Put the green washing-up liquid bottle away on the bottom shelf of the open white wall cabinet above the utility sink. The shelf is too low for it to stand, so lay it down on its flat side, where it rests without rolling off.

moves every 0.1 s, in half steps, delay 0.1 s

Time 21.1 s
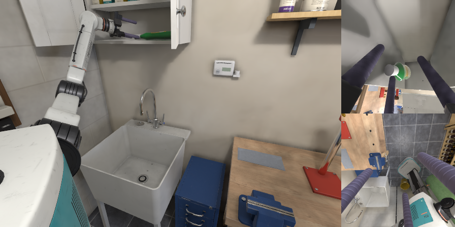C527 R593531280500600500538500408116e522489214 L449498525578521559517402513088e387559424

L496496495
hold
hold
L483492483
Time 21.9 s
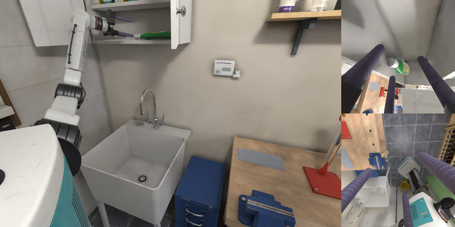C527 R593531280500600500538500408116e522489214 L440495519577521560516402513088e384561424

L425478438
L430478440
L436480446e488498496
L451484458
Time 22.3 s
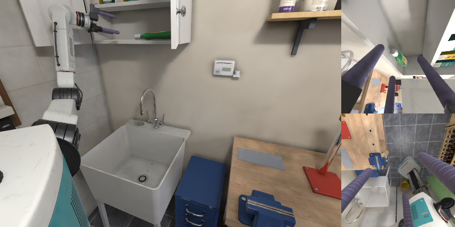C527 R593531280500600500538500408116e522488214 L423490505577520560516402512088e381564422

L467490472
L481492483
hold
hold
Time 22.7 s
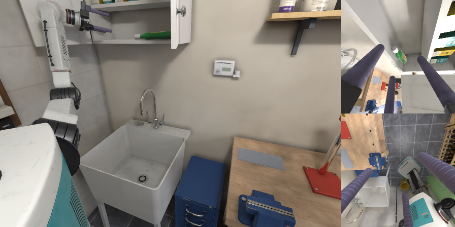C527 R593531280500600500538500408116e522488214 L418489501577521560516402513088e381564422

hold
hold
hold
hold
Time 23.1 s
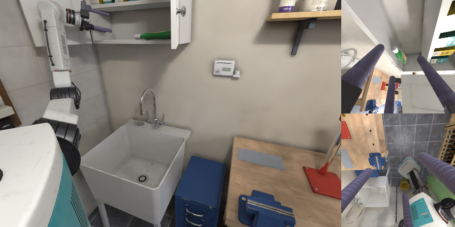C527 R593531280500600500538500408116e522488214 L418489501577521560516402513088e381564422

hold
L499498496
hold
hold
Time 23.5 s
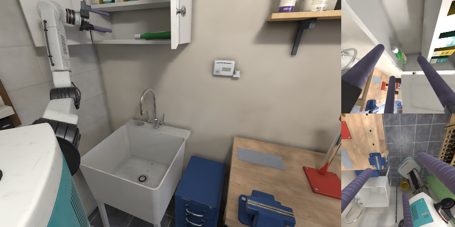C527 R593531280500600500538500408116e522488214 L418489501577521560516402513088e381564422

done
